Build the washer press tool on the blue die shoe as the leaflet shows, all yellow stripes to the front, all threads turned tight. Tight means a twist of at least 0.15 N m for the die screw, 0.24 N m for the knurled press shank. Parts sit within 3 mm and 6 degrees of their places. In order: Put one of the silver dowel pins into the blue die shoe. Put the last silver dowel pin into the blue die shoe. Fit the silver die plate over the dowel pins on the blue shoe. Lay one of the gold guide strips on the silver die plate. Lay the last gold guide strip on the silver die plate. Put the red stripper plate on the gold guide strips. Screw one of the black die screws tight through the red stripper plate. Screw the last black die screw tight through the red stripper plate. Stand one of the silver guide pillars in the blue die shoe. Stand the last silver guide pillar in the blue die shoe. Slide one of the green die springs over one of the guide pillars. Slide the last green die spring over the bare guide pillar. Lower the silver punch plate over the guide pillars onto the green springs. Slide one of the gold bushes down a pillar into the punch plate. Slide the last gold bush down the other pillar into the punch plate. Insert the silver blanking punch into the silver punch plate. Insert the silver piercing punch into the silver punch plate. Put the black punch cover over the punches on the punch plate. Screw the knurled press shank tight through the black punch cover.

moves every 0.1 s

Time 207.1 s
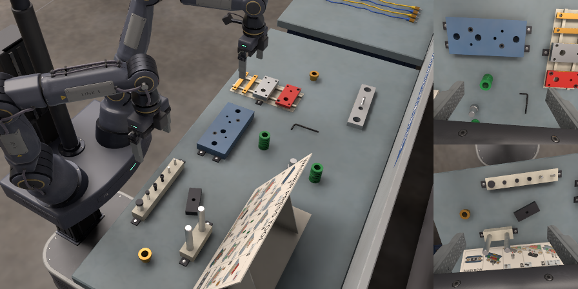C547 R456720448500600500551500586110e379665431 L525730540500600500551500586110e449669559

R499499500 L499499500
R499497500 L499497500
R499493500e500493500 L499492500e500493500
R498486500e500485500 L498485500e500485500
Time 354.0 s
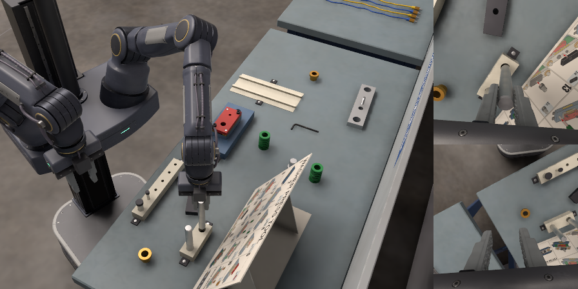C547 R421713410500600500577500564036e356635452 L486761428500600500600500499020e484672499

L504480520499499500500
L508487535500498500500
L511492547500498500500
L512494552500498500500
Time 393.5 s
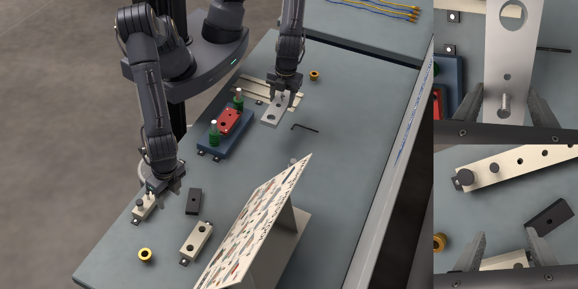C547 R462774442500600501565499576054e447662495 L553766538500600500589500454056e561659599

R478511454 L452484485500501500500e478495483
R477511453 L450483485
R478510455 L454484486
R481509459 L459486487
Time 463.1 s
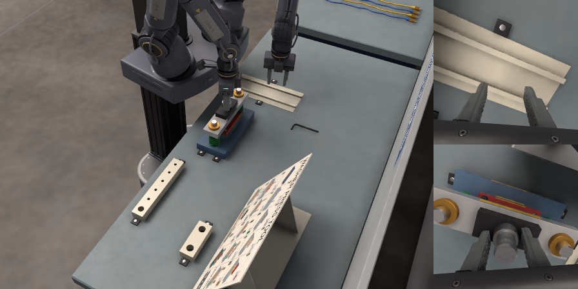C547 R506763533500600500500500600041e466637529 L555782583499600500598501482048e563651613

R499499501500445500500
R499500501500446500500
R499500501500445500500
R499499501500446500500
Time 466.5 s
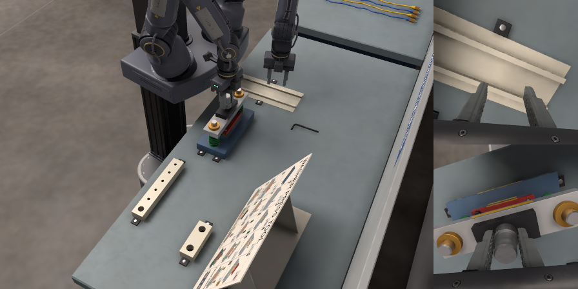C547 R506763533500600500571500571032e468636533 L555782583499600500598501482048e563651613

R499500501500555500500
R499500501500555500500
R499500501500555500500
R499500501500555500500
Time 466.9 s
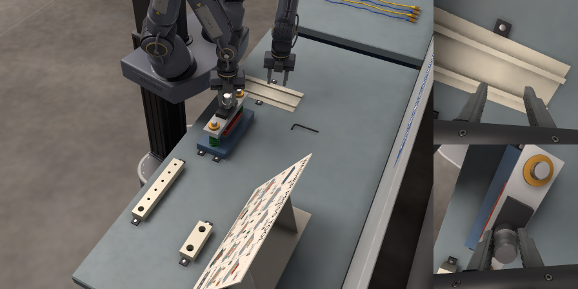C547 R506763533500600500600500495032e471635539 L555782583499600500598501482048e563651613

R499500501500556500500
R499500501500556500500
R499500501500554500500
R499500501500554500500
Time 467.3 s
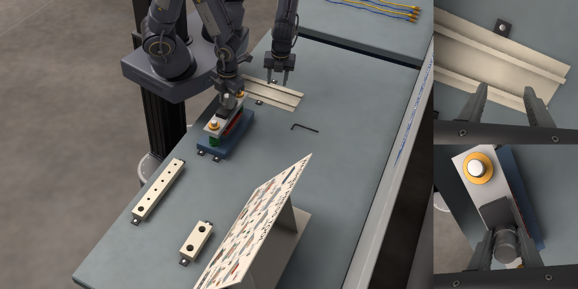C547 R506763533500600500562500421032e475634546 L555782583499600500598501482048e563651613

R499500501500554500510
R499500501500555501500
R499500501500550501500
R499500501500532500500
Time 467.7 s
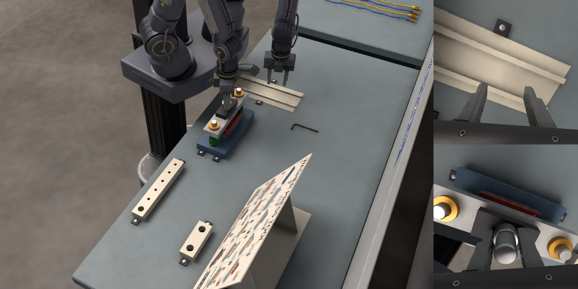C547 R506763533500600500487500401032e479634555 L555782583499600500598501482048e563651613

hold
hold
hold
hold
hold
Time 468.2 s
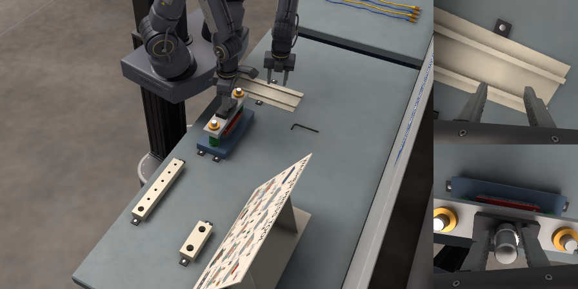C547 R506763533500600500477500403042e480634556 L555782583499600500598501482048e563651613

R499500500499478500500
R499500500499455500500e492499482
R499499500500447500500
R499499501500446500500
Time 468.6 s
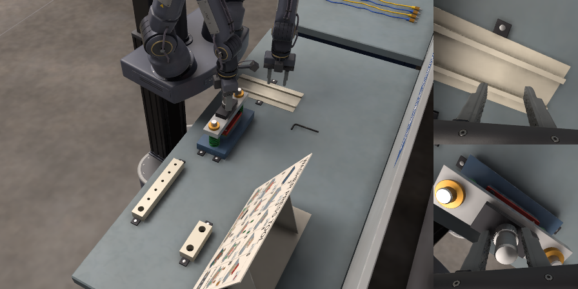C547 R506763533500600500530500405042e477634550 L555782583499600500598501482048e563651613

R499499501500447500500
R499499501500446500500
R499500500500447500500
R499500500500447500500
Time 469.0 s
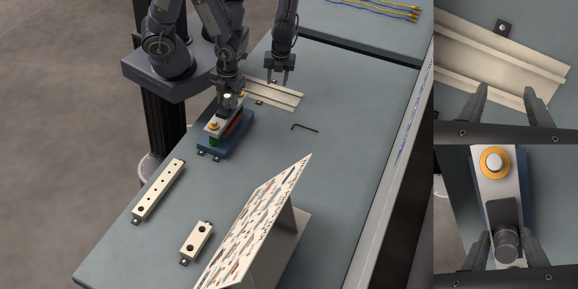C547 R506763533500600500590500456042e473634542 L555782583499600500598501482048e563651613

R499499501500446500500
R500499501500446500500
R500500501500446500500
R499500500500447500500
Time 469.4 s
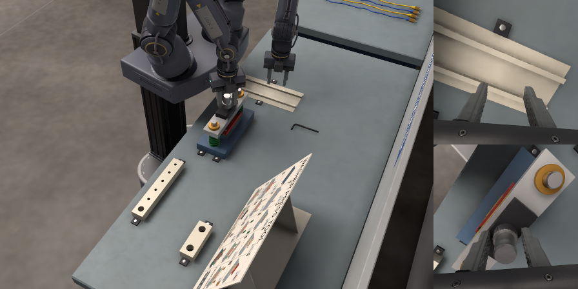C547 R506763533500600500597500526042e470635536 L555782583499600500598501482048e563651613

R499499500500446500500
R499499501500446500500
R499500501500446500500
R499500501500447500500
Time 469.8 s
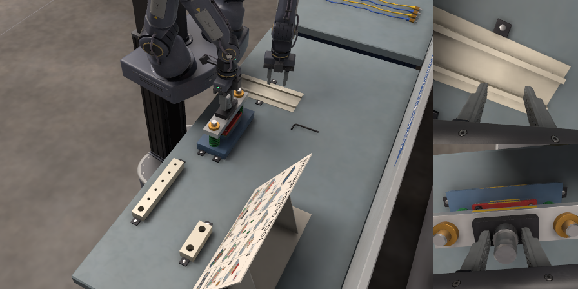C547 R506763533500600500538500593042e467637530 L555782583499600500598501482048e563651613

R500499501500447500500
R499499500500448500500
R499500500500447500500
R499500501500446500500
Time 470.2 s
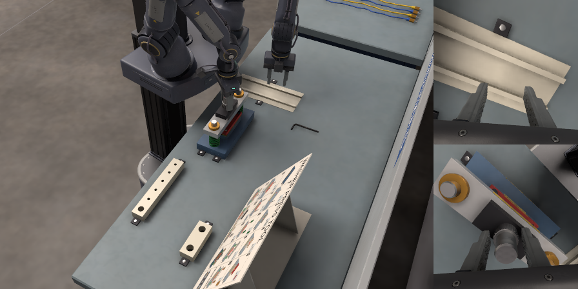C547 R506763533500600500459500591042e465639525 L555782583499600500598501482048e563651613

R500499501500446500500
R499499501500446500500
R499500501500447499500
R499500501500446499460
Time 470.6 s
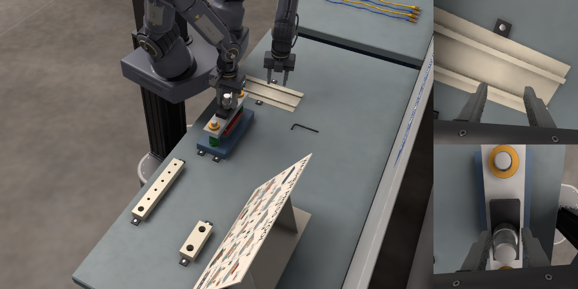C547 R506763533500600500405500532042e463641520 L555782583499600500598501482048e563651613

R499499500500447500500
R500499500500449500500
R500500501500469500500
hold
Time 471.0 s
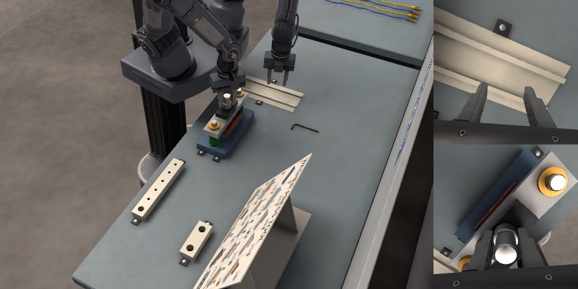C547 R506763533500600500406500466032e461643516 L555782583499600500598501482048e563651613

hold
hold
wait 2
R499500501500523500500
R499500501500545500500
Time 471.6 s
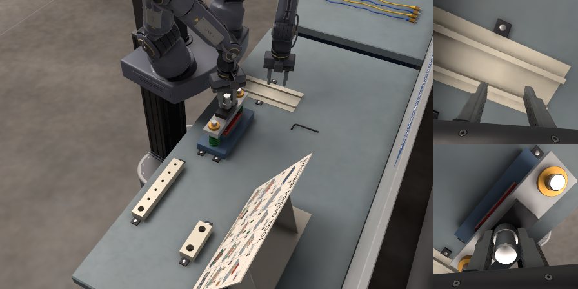C547 R506763533500600500402500478032e461642517 L555782583499600500598501482048e563651613

R499500501500553500500
R499500501499553500500
R499500501499554500500
R499500501500553500500
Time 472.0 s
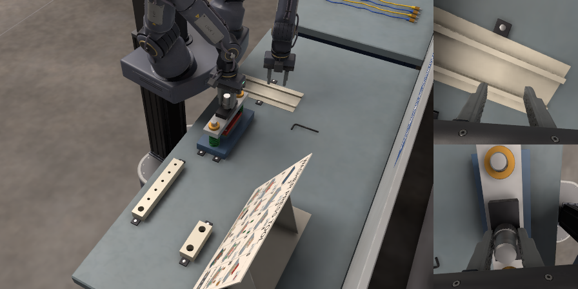C547 R506763533500600500417500555032e463640522 L555782583499600500598501482048e563651613

R499500501500554500500
R499500501500554500500
R499500501500553500500
R499500501500554500500
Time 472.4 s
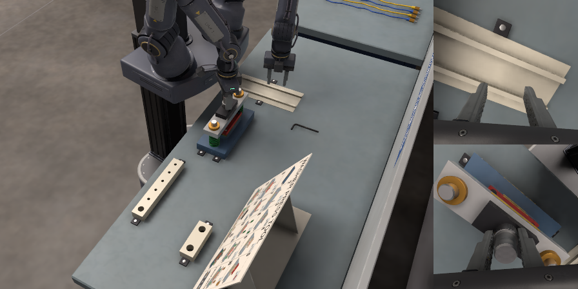C547 R506763533500600500483500599032e465638527 L555782583499600500598501482048e563651613

R499500501500554500500
R499500501500553500500
R499500501500553500500
R499500501500553500500
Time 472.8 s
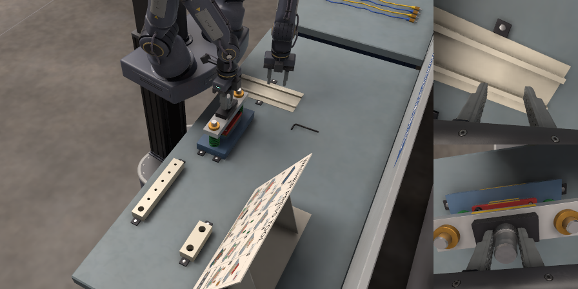C547 R506763533500600500560500580032e468636532 L555782583499600500598501482048e563651613

R499500501500554500500e506498510
R499500501500553500500
R500500500500555500500
R500500500500555500500
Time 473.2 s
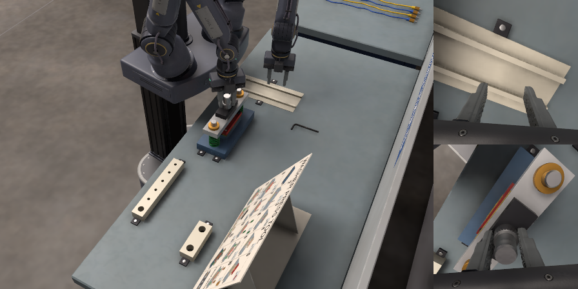C547 R506764533500600500599500512032e471635537 L555782583499600500598501482048e563651613

R499499500500555500500
R499499500500554500500
R499500501500555500500
R499500501500555500500
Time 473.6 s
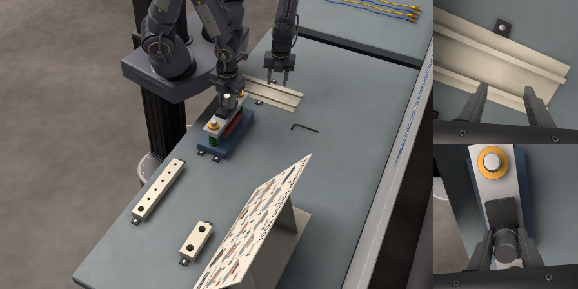C547 R506764533500600500583500444032e474634544 L555782583499600500598501482048e563651613

R499500501500554500500
R499500501500551500500
R499499501500532501500
hold
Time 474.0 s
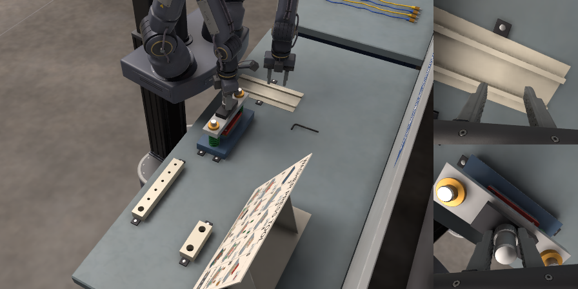C547 R506764533500600500520500402032e478634551 L555782583499600500598501482048e563651613

hold
hold
R499499501500501500511
hold
hold
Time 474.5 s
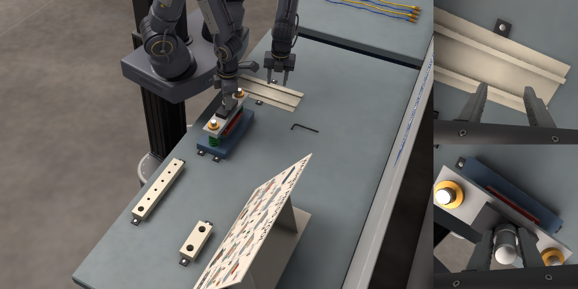C547 R506764533500600500518500402040e478634551 L555782583499600500598501482048e563651613

hold
R499495500
R499486500e483494501
R499474500
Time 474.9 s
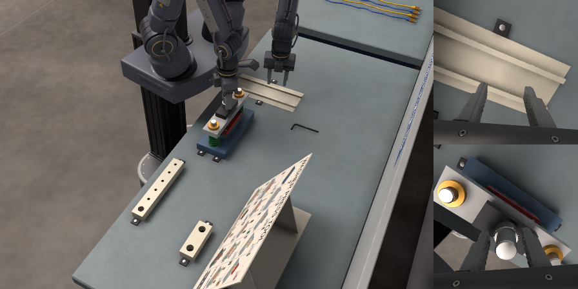C547 R506761533500600500518500402043e474633552 L555782583499600500598501482048e563651613

R500464500
R500462496500496500500
R502468487500489500500
R505475475500482500500
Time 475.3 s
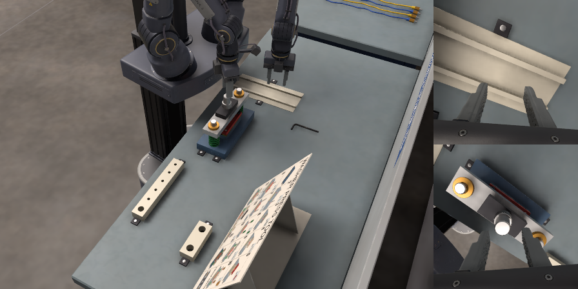C547 R507746531500600500525500403043e458630551 L555782583499600500598501482048e563651613

R507479465500475500500
R506485467499475500500
R504490476499482500500
R502495489500491500500
